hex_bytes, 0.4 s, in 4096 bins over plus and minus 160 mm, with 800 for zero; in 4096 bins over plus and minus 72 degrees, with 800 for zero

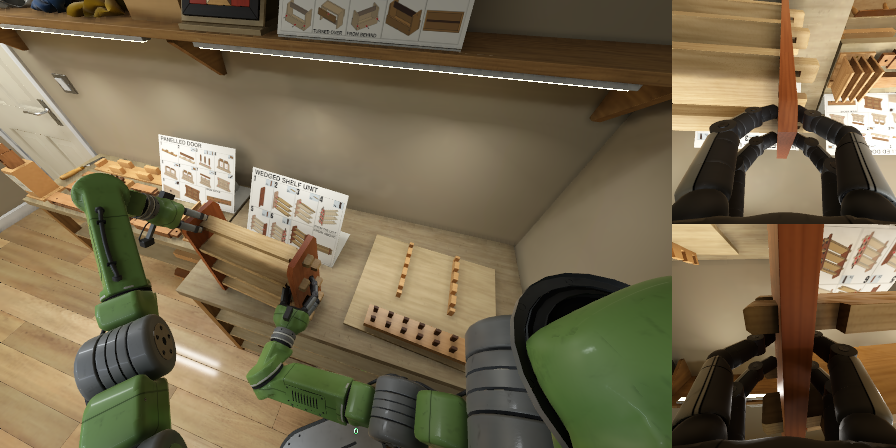R -88 670 373, 27 1 96, -96 0 27, 13, tips 18 -15 146, 18 14 147, -18 14 146, -18 -15 147. L -402 534 493, 19 84 51, -93 -1 36, 12, tips 18 15 146, 18 -13 146, -18 -14 147, -18 14 147. Base. Head -18 48. Camera 1651, 0 74 67, 100 0 0

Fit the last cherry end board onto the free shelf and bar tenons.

80380A801800800800CCE7FF797806800869801800867800800793801809802804800800800CB37FF8818048007768028007767FF800893800800800800800800
